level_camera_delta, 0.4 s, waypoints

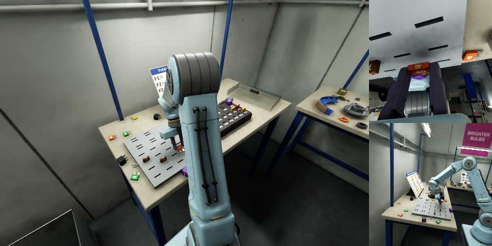R -12 509 494, 23 90 -38, 83 3 56, 28. Base. Head -38 38. Camera 561, 0 62 78, 100 0 0

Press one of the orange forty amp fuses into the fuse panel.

R565467560528507548472 B500500500
